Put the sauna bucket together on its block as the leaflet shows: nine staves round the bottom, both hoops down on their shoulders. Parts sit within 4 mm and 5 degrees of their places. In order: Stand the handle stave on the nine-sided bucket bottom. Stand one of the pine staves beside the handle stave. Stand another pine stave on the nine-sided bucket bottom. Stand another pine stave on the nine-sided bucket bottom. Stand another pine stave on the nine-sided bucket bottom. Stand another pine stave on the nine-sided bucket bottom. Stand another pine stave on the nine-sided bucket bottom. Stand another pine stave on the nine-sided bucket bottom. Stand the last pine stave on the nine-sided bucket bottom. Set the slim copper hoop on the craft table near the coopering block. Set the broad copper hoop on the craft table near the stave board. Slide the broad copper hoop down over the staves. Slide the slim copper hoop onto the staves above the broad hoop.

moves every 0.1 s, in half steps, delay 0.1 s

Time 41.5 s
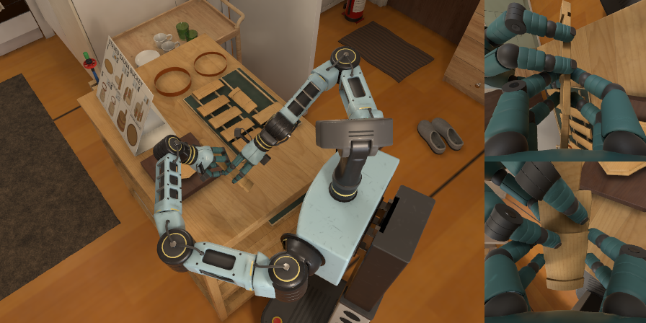C556 R477775428435573477528550582050t519468631i519533631m481534631r481466631e568725492 L470771431569570520434571476007t519511630i519488631m481490631r481511631e446740345

R501496498t500499500i500501500m500501500r500499500 L501496498
R501492496t500497500i500503500m500503500r500497500 L501492498
R503490497t500495500i500505500m500505500r500495500 L501490496
R511480500t500494500i500507500m500506500r500494500 L496486499501500503500
R522470504i500505500r500496500 L489482502502498505500
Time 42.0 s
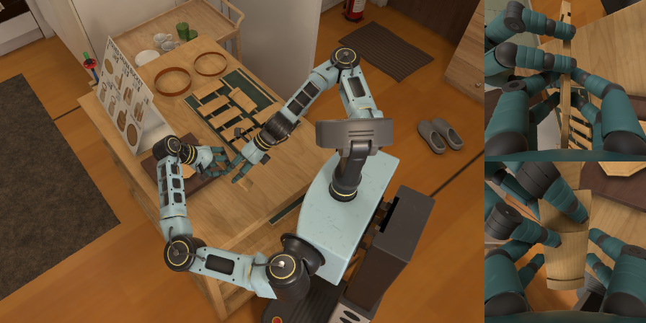C556 R477774428436573477527550582055t519465631i519536631m481536631r481464631e568725492 L470770431569570520435572475007t519511630i519488631m481490631r481511631e449750347

R535462520501496498500m500502500 L482488512505494515500
R542462540501492496500i500501500 L481498527508488523500
R541474572505484491500 L481510538509484531500
R531490602508476486500 L480516546510482534500
R523504625509468482500 L479518550510482536500
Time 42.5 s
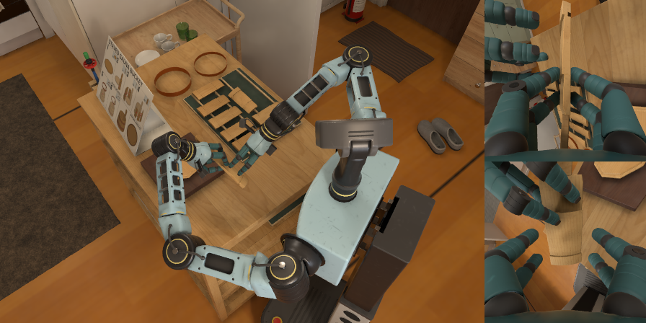C556 R483768433438574476526549583064t519460631i519540631m481540631r481461631e579724493 L466769435560576525429565474007t519511630i519488631m481490631r481511631e448747348

R516512637510464480500 L477520553510482536500
R514516641512462481500 L476522557510480536500
R514516641514462482500 L475524559510480536500
R519518640515462482500 L474526563510478536500
R522520637517462483500 L473526565510478536500
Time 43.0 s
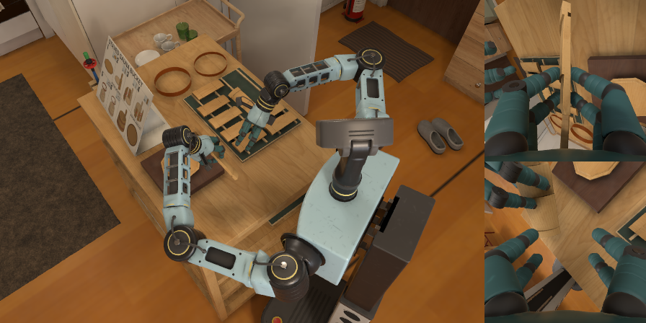C556 R487770459453583469511540591064t519460631i519540631m481540631r481460631e587728492 L461774446537586536419549468007t519511630i519488631m481490631r481511631e449744352

R532528633519462484500e480498503 L471528568510476534500i500525486m500521489
R543538628519462484500e484498502 L471528570512476535500
R557546619521462485500 L471528568513476533500
R572556607521462485500 L472528566515478534500
R582562598523462485500 L474528563517478532500
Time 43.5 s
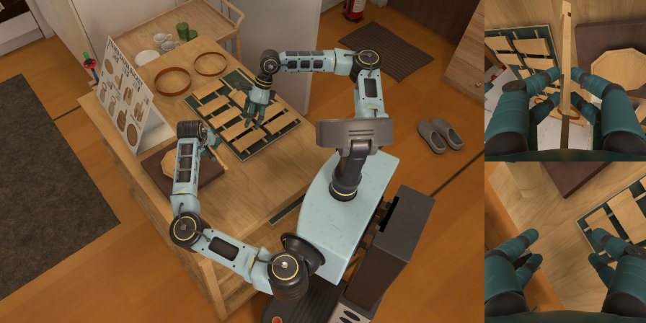C556 R493776486470590469490529595064t519460631i519540631m481540631r481460631e585728492 L454780460511589545415532457007t519511630i519488631m481490631r481511631e453742360

R587566591522462487500 L475526559517480532500
R590568588522462487500 L476526555517480534500
R591570587523462490500 L478524552517480534500
R590574584523462490500 L481524550519482535500
R587578581524462492500 L481524550519482535500
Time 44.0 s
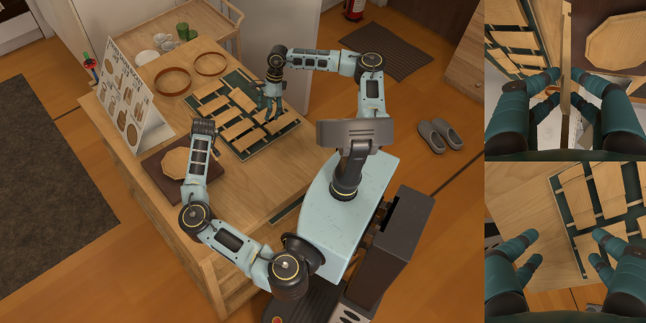C556 R509789505485596476467518593064t519460631i519540631m481540631r481460631e590731492 L448786473485583553416517448007t519511630i519488631m481490631r481511631e458742367

R575588567526462493500 L481528544517484532500
R559596553526462493500 L481532538514486529500
R537592532524466494500 L485534522509490521500
R520576514519474496500 L488532508
R507550503511484498500 L492522499504496506500
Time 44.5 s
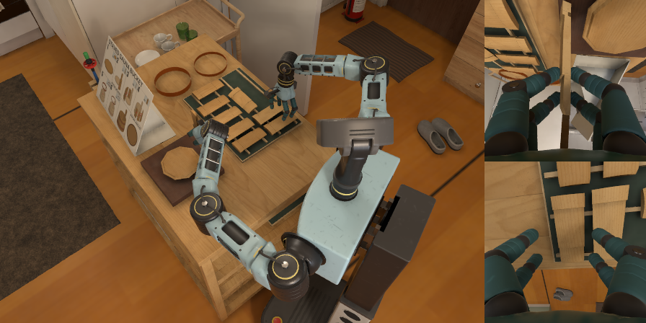C556 R523807519493599489445506583064t519460631i519540631m481540631r481460631e594735491 L444791482463573558420506441007t519511630i519488631m481490631r481511631e464745373

L496514494
hold
hold
L501498496
hold
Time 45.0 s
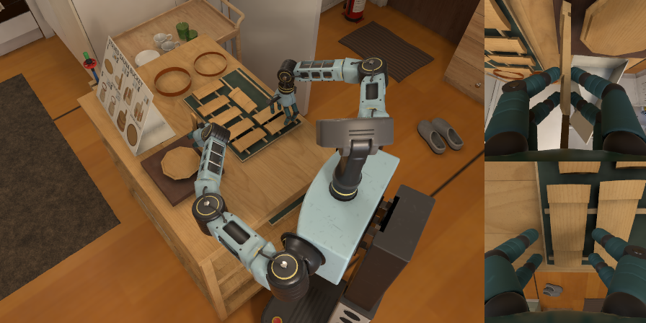C556 R524813520494600493439502579064t519460631i519540631m481540631r481460631e593736491 L442795482460571558421505439007t519511630i519488631m481490631r481511631e464746374

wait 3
L500496496
hold
R500498496
L500498496
hold
hold
R501512498502500501500
R499526497504500501500
